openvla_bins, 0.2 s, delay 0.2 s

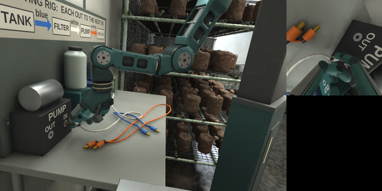R -220 95 588, -65 69 32, -74 -67 -5, 22, tips 0 30 106, 9 5 154, -15 8 156. Base. Camera 333, 9 -95 -28

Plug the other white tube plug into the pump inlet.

128 128 128 128 128 128 13 128 128 128 128 128 128 128 128 128 128 128 128
